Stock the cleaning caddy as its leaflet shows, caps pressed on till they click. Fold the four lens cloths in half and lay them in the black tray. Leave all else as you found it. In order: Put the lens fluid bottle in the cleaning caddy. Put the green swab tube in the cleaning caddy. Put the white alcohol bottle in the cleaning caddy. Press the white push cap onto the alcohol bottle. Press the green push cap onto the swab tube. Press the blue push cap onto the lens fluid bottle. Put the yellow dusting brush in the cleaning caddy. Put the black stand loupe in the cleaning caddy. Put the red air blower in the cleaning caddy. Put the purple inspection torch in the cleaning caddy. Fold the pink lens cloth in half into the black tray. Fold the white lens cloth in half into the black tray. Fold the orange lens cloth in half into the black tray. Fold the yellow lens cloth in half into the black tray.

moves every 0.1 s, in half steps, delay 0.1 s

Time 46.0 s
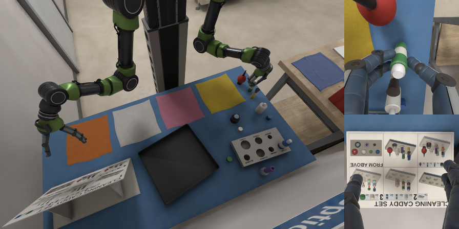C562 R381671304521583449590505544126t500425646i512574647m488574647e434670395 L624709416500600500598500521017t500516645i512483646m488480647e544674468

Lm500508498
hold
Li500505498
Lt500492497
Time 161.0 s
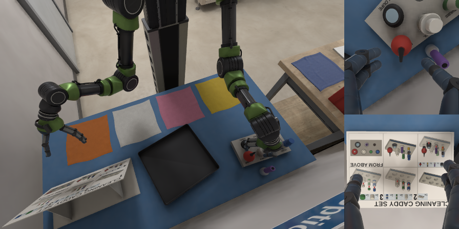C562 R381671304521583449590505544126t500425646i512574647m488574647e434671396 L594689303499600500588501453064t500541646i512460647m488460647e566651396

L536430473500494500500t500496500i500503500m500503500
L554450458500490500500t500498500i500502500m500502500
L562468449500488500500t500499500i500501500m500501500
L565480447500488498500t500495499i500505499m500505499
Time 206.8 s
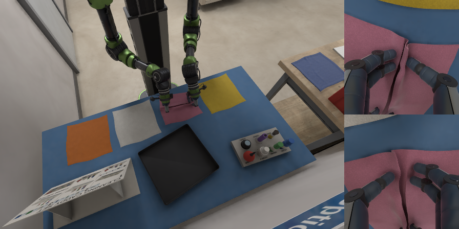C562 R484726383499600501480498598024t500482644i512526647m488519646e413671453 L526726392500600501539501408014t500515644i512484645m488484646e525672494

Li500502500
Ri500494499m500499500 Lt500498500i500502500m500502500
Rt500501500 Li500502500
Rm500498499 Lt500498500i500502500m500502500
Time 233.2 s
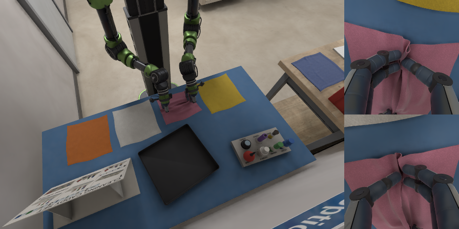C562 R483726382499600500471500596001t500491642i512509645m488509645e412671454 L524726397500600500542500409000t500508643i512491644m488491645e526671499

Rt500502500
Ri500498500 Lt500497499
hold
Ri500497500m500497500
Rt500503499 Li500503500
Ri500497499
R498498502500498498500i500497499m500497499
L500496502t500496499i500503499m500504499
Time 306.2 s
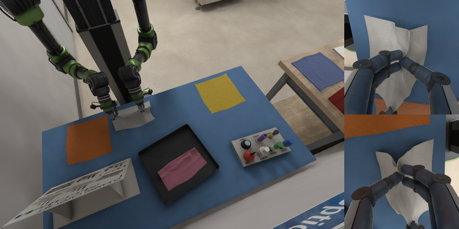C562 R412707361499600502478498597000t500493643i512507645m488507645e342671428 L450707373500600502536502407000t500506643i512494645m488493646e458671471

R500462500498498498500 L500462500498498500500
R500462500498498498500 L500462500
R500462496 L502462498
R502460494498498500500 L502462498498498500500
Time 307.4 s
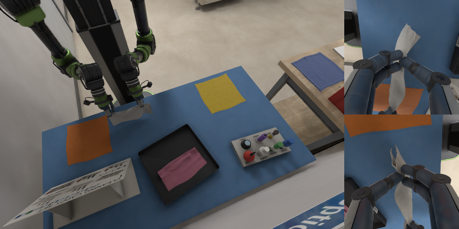C562 R415687355500600500473500596000t500493643i512507645m488507645e352672421 L453687369499600500540500408000t500506643i512494645m488493646e456672460

R507468486500496500500 L507468490500496500500
R507474490 L505474492
L502484496
R502492498
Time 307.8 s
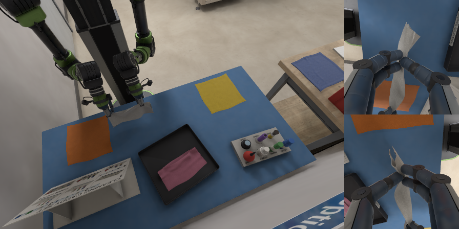C562 R417683353500600500471500596000t500493643i512507645m488507645e355672418 L454683367499600500542500409000t500506643i512494645m488493646e456672456

hold
hold
hold
hold
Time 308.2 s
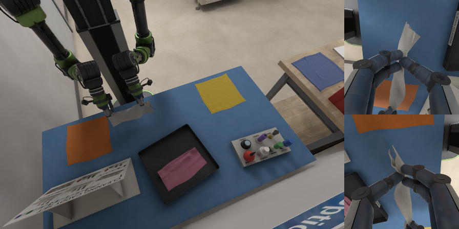C562 R417682353500600500471500596000t500493643i512507645m488507645e356672418 L454682367499600500542500409000t500506643i512494645m488493646e456672456

hold
hold
hold
hold
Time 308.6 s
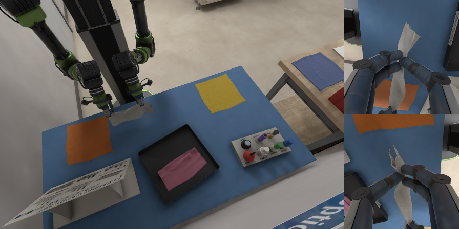C562 R417683353500600500471500596000t500493643i512507645m488507645e356672418 L454683367499600500542501409000t500506643i512494645m488493646e456672456

hold
hold
hold
hold
B506501505
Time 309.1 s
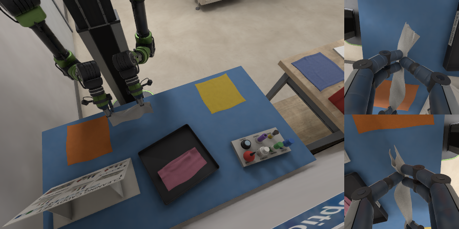C562 R417683353500600500471500596000t500493643i512507645m488507645e356672418 L454683367499600500542501409000t500506643i512494645m488493646e456672456

B518504514
B531508525
B542511534
B548513539
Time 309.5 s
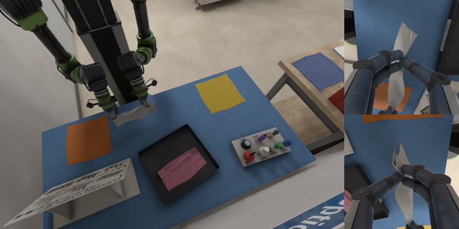C562 R430682345501600500465500594000t500493643i512507645m488507645e366672405 L466682362500600500548500412000t500506643i512494645m488493646e463672450

B549513539
B544512535
Li500503499 B534509528
B521506519
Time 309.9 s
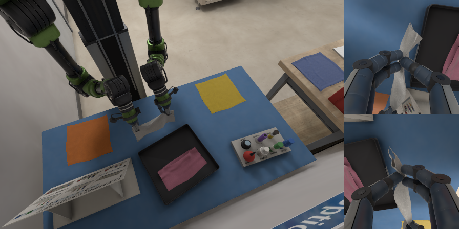C562 R456683332500600501455499589000t500493643i512507645m488507645e383672386 L490683352499600501557501418000t500506643i512494645m488493646e475672441

L491494510 B508502508
hold
hold
hold
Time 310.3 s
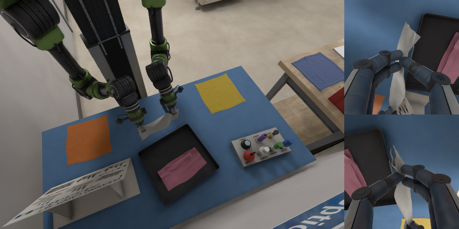C562 R457682333500600500454500589000t500493643i512507645m488507645e385672385 L491682354500600500558500419000t500506643i512494645m488493646e477672441

hold
hold
hold
hold
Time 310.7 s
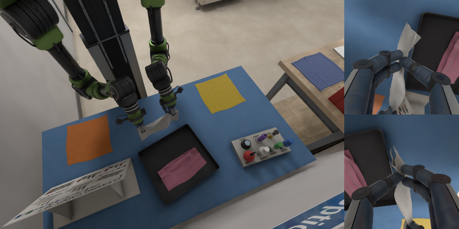C562 R458683332500600501454500589000t500493643i512507645m488507645e386672384 L492683352499600500558501419000t500506643i512494645m488493646e477672440

hold
hold
hold
hold
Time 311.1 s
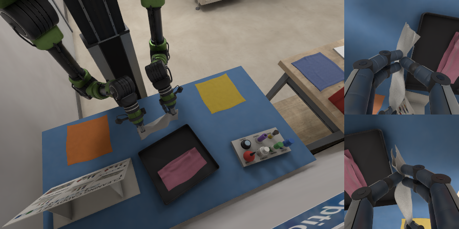C562 R457682332500600500454500589000t500493643i512507645m488507645e386672384 L491682353499600500558500419000t500506643i512494645m488493646e477672440

hold
hold
hold
hold
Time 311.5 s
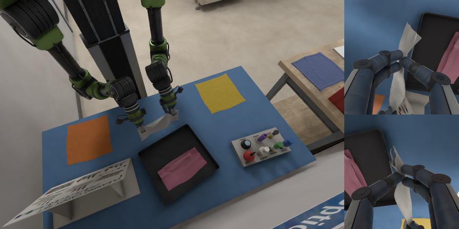C562 R458683332500600500454500589000t500493643i512507645m488507645e386672384 L491683353499600500558501419000t500506643i512494645m488493646e477672440

hold
hold
hold
hold
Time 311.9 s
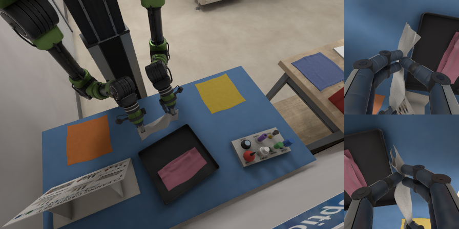C562 R457683332500600500454500589000t500493643i512507645m488507645e386672384 L491683353499600500558501419000t500506643i512494645m488493646e477672440

R501498496 L501498496
R504498491498500499500 L506498491498500499500
R512500478 L514500479
R521500466497500497500 L521500466497500497500
R529500452495500497500 L529500452495500497500
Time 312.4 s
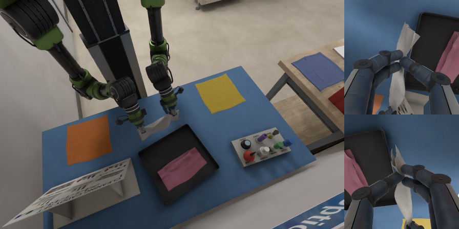C562 R459683330500600500454500589000t500493643i512507645m488507645e388672383 L493683350500600500558500419000t500506643i512494645m488493646e477672438

R534500443495500497500 L534500443495500497500
R537500437495500497500 L537500437493500496500
R538500433493500496500 L539500436493500496500
R540498434493500496500 L540498436493500496500
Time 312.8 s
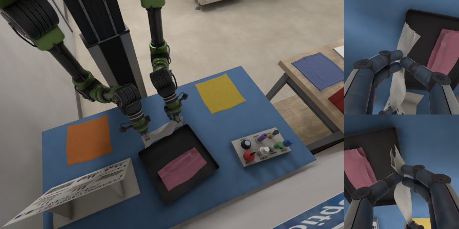C562 R465683319502600497454504589000t500493643i512507645m488507645e394671378 L499683340502600497558496419000t500506643i512494645m488493646e478671430

R538498433493500496500 L540498434493500496500
R540500434493500496500 L540498434493500494500
R538500433493500496500 L540500434493498494500
R538500433493500496500 L540500436493498496500
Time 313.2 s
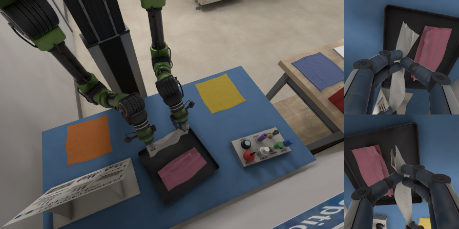C562 R472683307504600493454508588000t500493643i512507645m488507645e401669372 L506683328504600493558492419000t500506643i512494645m488493646e481669421

R540498434493500496500 L540498434493500496500
R540500434493500496500 L540498434493500496500
R538500433493500496500 L540500434493500496500
R538500435493500496500 L539500436493500496500
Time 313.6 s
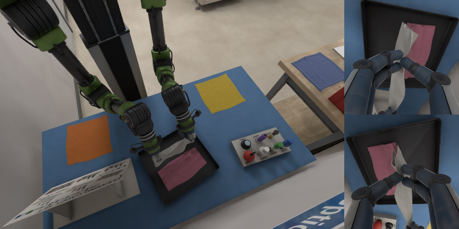C562 R479683295506599490454512588000t500493643i512507645m488507645e408666366 L513683317506599490558488419000t500506643i512494645m488493646e483666412

R538500435493500494500 L537502437493500496500
R534504443493498494500 L533504445493500494500
R529508452491498494500 L529508454491500494500
R525512461491500496500 L525512461491500494500
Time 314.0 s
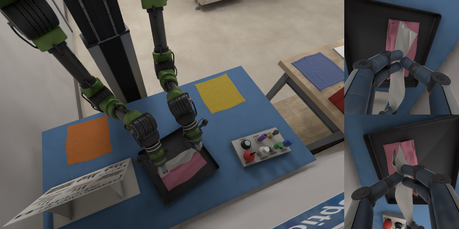C562 R486684284509599486454516587000t500493643i512507645m488507645e412663360 L520684306509599486558484420000t500506643i512494645m488493646e486663406

R521516466489500493500 L521516466489500495500
R518520470489500493500 L518520470489500495500
R516524471489500493500 L517524474489500493500
R514522477491500494500 L514522477491500494500
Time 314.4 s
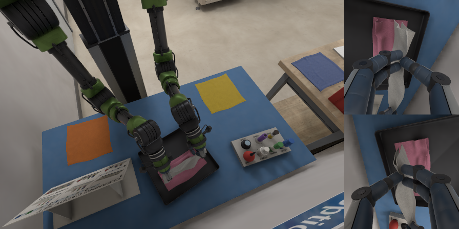C562 R489687279512598481454522586000t500493643i512507645m488507645e413663359 L523687300511598481557478421000t500506643i512494645m488493646e487662404

R511518482493500496500 L511516482493500494500
R506510491495500497500 L507508489495500497500
hold
hold
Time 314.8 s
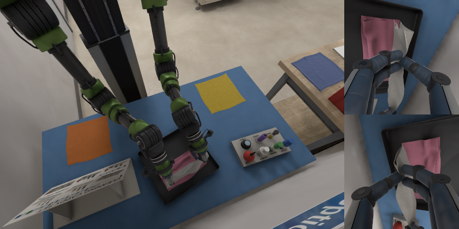C562 R491690275514596477455527585000t500493643i512507645m488507645e413662359 L526690296514596477556473422000t500506643i512494645m488493646e487662404

hold
hold
hold
hold
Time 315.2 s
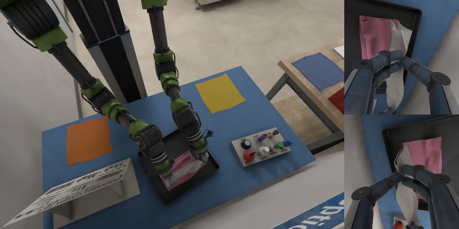C562 R492690275515596477455528585000t500493643i512507645m488507645e413663359 L526690296515596477556473422000t500506643i512494645m488493646e487662404

hold
hold
hold
hold
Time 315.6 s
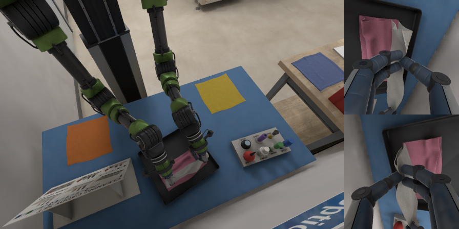C562 R492690275515596477455528585000t500493643i512507645m488507645e413663359 L526690296515596477556473422000t500506643i512494645m488493646e487662404

hold
hold
hold
hold
R497504503496500499500 L497504505496500499500
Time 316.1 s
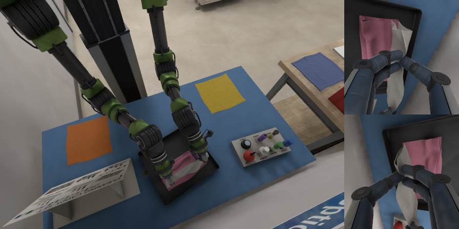C562 R492690275515596477455527585000t500493643i512507645m488507645e413663359 L526690296515596477556473422000t500506643i512494645m488493646e487662404

R494510507495500497500 L494512507493500496500
R493518511491500496500 L491520512491500496500
R490522514487500493500 L490524514489500493500
R490526516487500493500 L490526516487500493500
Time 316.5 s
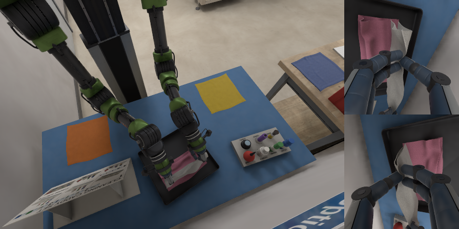C562 R491692275516595473456531584000t500493643i512507645m488507645e411664361 L525692297516595473556469423000t500506643i512494645m488493646e486664407

R490526516487500493500 L490526516487500493500
R489524518489500493500 L489524518489500493500
R489522520491500494500 L489522518491500496500
R489522520491500494500 L487522519491500496500
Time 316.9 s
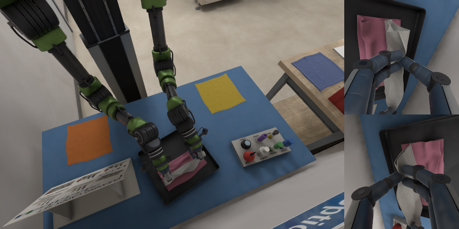C562 R489697278521592466458540582000t500493643i512507645m488507645e405667367 L523697300521592466554461426000t500506643i512494645m488493646e483667415

R489522520493500496500 L486524521491500496500
R486522521493500496500 L486524521
R486524521 L486524521495500497500
R486524521497500497500 L486522521
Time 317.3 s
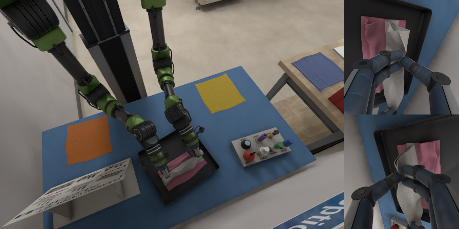C562 R487701281523590463459544580000t500493643i512507645m488507645e401669371 L521701303523590463553456428000t500506643i512494645m488493646e481669421

R486524521 L486524521497500497500
R486522521496500499500 L488522522
R486524523 L488524524
R486524523 L486524523498500499500
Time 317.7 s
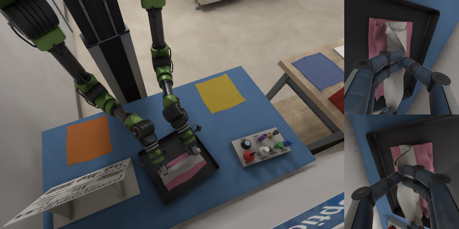C562 R485706285524589461459545579000t500493643i512507645m488507645e397670375 L519706306524589461553455428000t500506643i512494645m488493646e480670425

R486524521499500498500 L486524521
R489520520 L487522519498500499500
R490516516499500498500 L490516516499500498500
R493510513 L493510513
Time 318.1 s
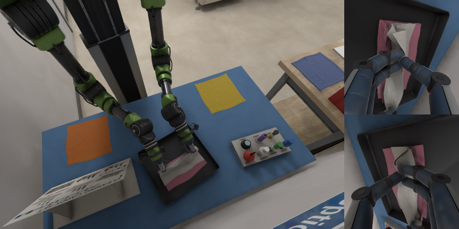C562 R483709288524589460459546579000t500493643i512507645m488507645e394671377 L517709309524589460553454429000t500506643i512494645m488493646e479670428

hold
hold
hold
R497504505 L497504505498500499500
R493508513498500499500 L493508513
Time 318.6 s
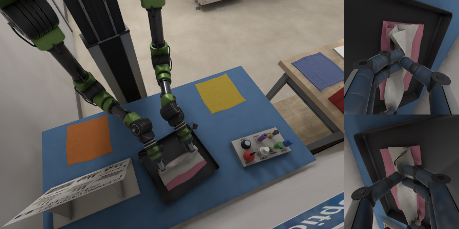C562 R482710289525588460460547579000t500493643i512507645m488507645e393671378 L517710310525588460552453429000t500506643i512494645m488493646e479671430

R489514518 L489514518
R486516523 L488514522498500499500
R486516523 L486516523
R488516524498500499500 L486518523498500499500
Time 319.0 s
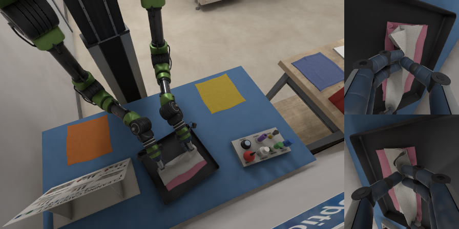C562 R481713291525588460460547578000t500493643i512507645m488507645e390671380 L515713313525588459552452429000t500506643i512494645m488493646e478671434

R488518524 L486518523
R488518524498498499500 L486520523498500499500
R486518521 L486518521
R487520519498500499500 L489518520498500499500
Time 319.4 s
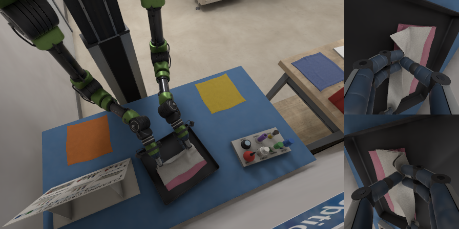C562 R479716295525588459459548578000t500493643i512507645m488507645e387672383 L513716316525587459552452430000t500506643i512494645m488493646e477672438

R489520518 L489518520499500498500
R489520518499500498500 L489518518
R489518518 L490518516498500499500
R490516516498500499500 L490516514498500499500
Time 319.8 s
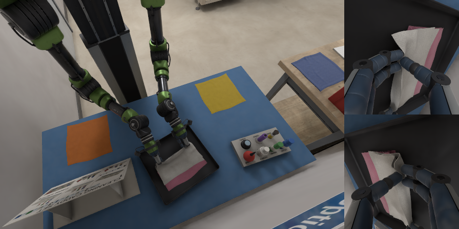C562 R477719298526587458460549577000t500493643i512507645m488507645e384672385 L511719319526587458552450430000t500506643i512494645m488493646e477672441

R493508511498500499500 L493510511
R497504505
hold
hold
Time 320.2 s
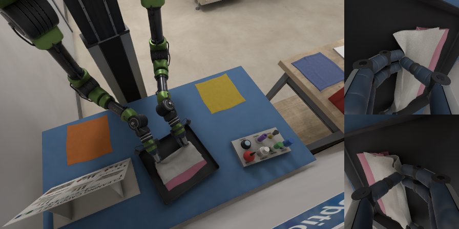C562 R476721300526587457460550577000t500493643i512507645m488507645e383672385 L510721321526586457552450431000t500506643i512494645m488493646e477672442

hold
R497498505503500503500 L498500506504500501500
R496498509509502504500t500500501i500499500m500501500 L496500507509500504500t500499499i500501500m500501499
R495498511513502505500t500495502i500504501m500505501 L496500509513500507500t500505501i500495501m500496500
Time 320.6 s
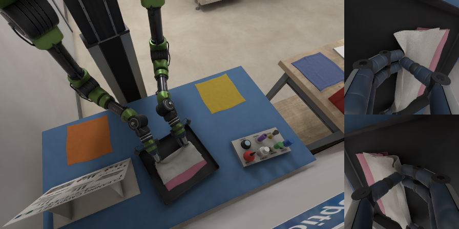C562 R476721300525587458460549577000t500493643i512507645m488507645e383672385 L510721321526587458552451430000t500506643i512494645m488493646e477672442

R494500509514500508500t500491503i500508502m500508502 L496500509513500507500t500508502i500493502m500493501
R494500509513500507500t500490502i500510502m500509502 L496500509513500507500t500511502i500490501m500490501
R494500509513500507500t500494501i500506501m500505501 L494500509513500507500t500507501i500494501m500494501
R496500509513500507500t500494500i500506500m500506500 L494500509513500507500t500507500i500493500m500493500
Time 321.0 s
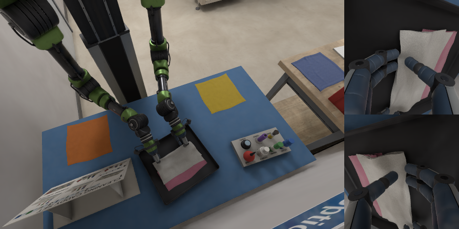C562 R474722302521592466458540582015t500484646i512515647m488515647e385672385 L509722323521592466554460426014t500516645i512485646m488485646e477672441

R496500509513500507500m500504500 L493500511514500508500t500504500m500496500
R496500509513500507500t500495500i500505500m500506500 L495500511514500508500t500505500i500494500m500495500
R494500509513500507500m500504500 L494500509513500507500
R496500507509500506500 Li500498500
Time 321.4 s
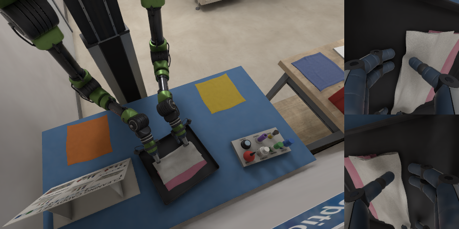C562 R474722303517595473456532584025t500478646i512520647m488521647e386672383 L508722325517595473556468423025t500522645i512479646m488480646e477672439

L497498503503500503500
Lm500499500
hold
hold
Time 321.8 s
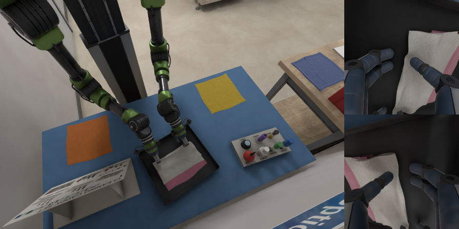C562 R473722304515596475456529585027t500478646i512521647m488522647e387672383 L508722325516595475556470423027t500523645i512479646m488479646e477672438

R499490502502500501500t500497500i500503500m500502500 L499492502502500501500t500503500i500497500m500497500
R499480502504500501500 L499482502503500503500
R499464502507498504500t500498500m500502500 L498466501507500506500t500502500
R499456502509498506500t500497500i500504500m500504500 L497454503511500507500t500504500i500496500m500496500
R496448507513498507500t500496500i500504500m500505500 L494448507513500507500t500504500i500496500m500496500
